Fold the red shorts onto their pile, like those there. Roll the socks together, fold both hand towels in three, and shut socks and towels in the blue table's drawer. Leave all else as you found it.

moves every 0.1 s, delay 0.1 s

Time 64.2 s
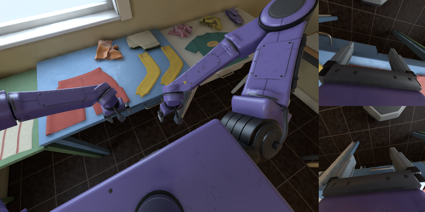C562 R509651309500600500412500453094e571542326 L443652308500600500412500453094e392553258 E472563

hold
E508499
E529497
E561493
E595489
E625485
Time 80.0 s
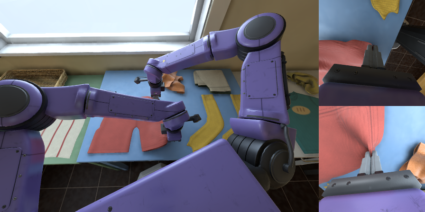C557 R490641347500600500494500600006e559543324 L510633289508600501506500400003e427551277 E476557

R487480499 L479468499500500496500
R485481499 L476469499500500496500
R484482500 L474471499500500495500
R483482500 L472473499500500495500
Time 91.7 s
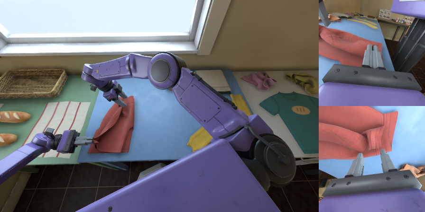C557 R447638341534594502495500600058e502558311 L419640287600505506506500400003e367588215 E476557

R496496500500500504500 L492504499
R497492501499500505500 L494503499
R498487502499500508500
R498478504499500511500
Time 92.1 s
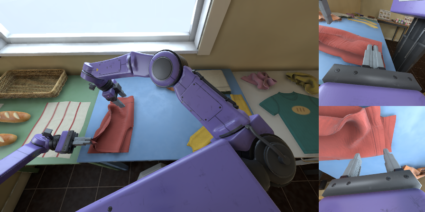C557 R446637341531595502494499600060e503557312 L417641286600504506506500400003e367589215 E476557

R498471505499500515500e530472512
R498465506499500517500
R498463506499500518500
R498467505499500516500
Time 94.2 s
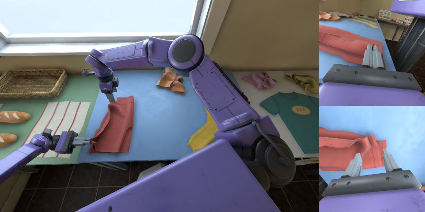C557 R431631344491600499494500600057e514555319 L416641286600504506506500400003e367589215 E476557

R481516500500500504500
R486512500500500504500
R491508500
hold
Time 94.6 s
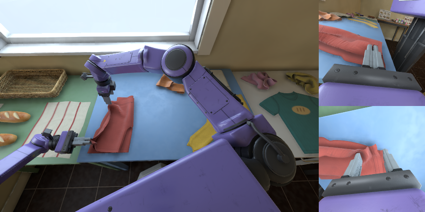C557 R427636344487599499494500600057e511559318 L416641286600504506506500400003e367589215 E476557

hold
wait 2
R500500500501497499500
R500500501501493499497
R500500501501489499500
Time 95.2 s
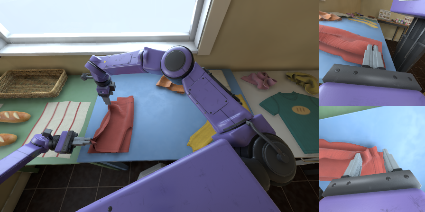C557 R426636344486599499494500600057e510560318 L416641286600504506506500400003e367589215 E476557

R500501501501485498500
R499501501501481498500
R499501500501478498497
R499501501501477498500
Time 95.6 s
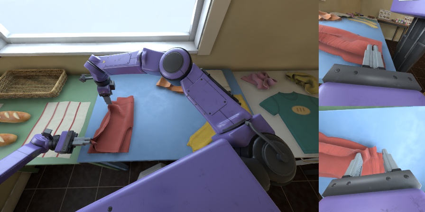C557 R426637344489599498477499597051e508561317 L416641286600504506506500400003e367589215 E476557

R500502501501477497500
R500502501501477497500
R499503501502476497497
R499503501502476498500
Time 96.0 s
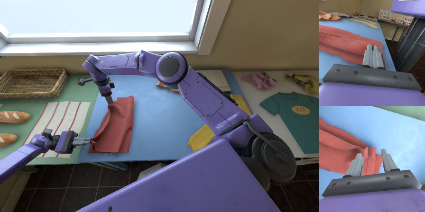C557 R425637345491600497455499590051e506563316 L416641286600504506506500400003e367589215 E476557

R499504500502476498500
R500504501501477497500
R500504501501477497497
R500505500501477497500
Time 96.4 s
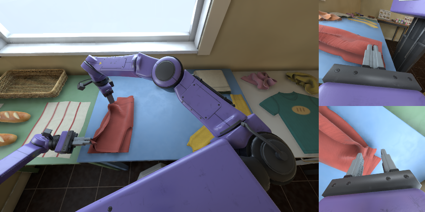C557 R425638345495600497434499575048e503565314 L416641286600504506506500400003e367589215 E476557

R500505500501476497500
R500506500501476497500
R500506501502476498496
R500507501502476498500
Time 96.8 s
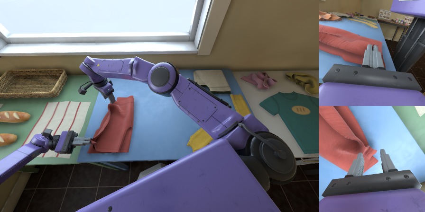C557 R425640345499600497415501552041e500569311 L416641286600504506506500400003e367589215 E476557

R500507501502478498500
R500505501501484498500
hold
R500501499500495499500e501506500
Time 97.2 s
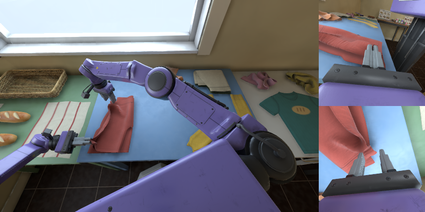C557 R425642345502600499406502533041e498570310 L416641286600504506506500400003e367589215 E476557

R500502500500492499500
R500505500500486499500
R500510500500482498500
R500515500500481498500
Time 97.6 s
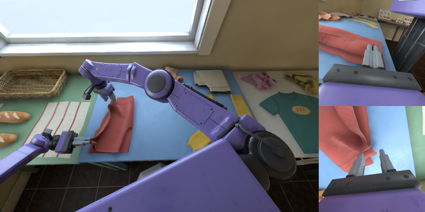C557 R425643345503600500402503522041e497574309 L416641286600504506506500400003e367589215 E476557

R500519499500482497500
R500519499500483498500
R499517499500486498500
R500514500500489499500
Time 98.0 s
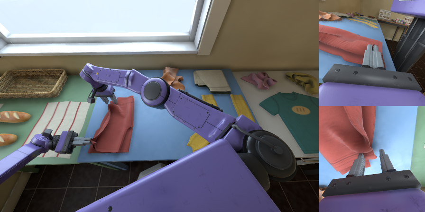C557 R425648345505600500400505504041e494578305 L416641286600504506506500400003e367589216 E476557

R501509499
hold
hold
hold
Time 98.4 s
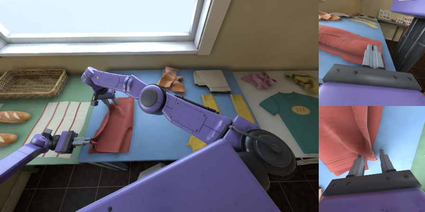C557 R425651345506600501400506495041e493581303 L416641286600504506506500400003e367589216 E476557

hold
hold
R501501501500500500493
R502501501499500500488
R503502501
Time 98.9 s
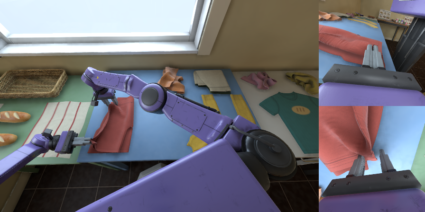C557 R425651345507600501400507494029e493581304 L416641286600504506506500400003e367589216 E476557

R502502501500500500492
R503502501500500501500
R503502501500500501495e510497513
hold
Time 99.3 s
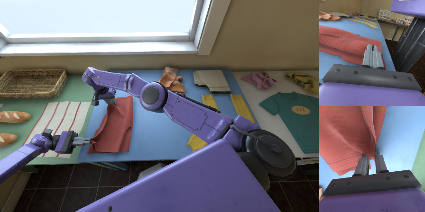C557 R426651345507600501400507494017e495579306 L416641286600504506506500400003e367589216 E476557

R503503501500500501494
R503503500
R503503500500500501496
R503503501
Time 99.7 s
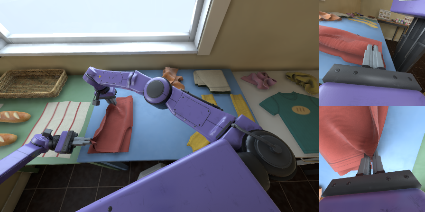C557 R427651346506600501400506494006e498578309 L416641286600504506506500400003e367589216 E476557

R503504501
R504504500500501500495
hold
R503504500
